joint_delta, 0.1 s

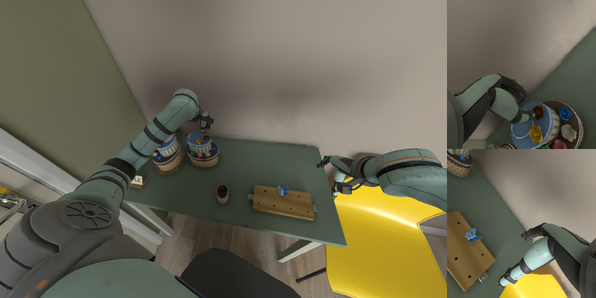R joints 74 62 -67 123 75 -77 80, 471 -114 174, 1 0 -100, 90 43 1, 81, tips 13 -11 103, 18 88 105, 3 89 106. L joints 32 51 -7 112 74 -115 79, 519 346 172, 0 0 -100, -97 -25 0, 32, tips 13 -17 105, 20 -61 105, 5 -61 106. Torso joints 255. Base. Head 27 42. Camera 126 39 581, 59 34 -74, 45 -89 -5

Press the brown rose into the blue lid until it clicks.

R500500500501500500500500t500500500i500501500m500500500 L506492495479482519480501t500500500i500500500m500500500 B500500500 E500500
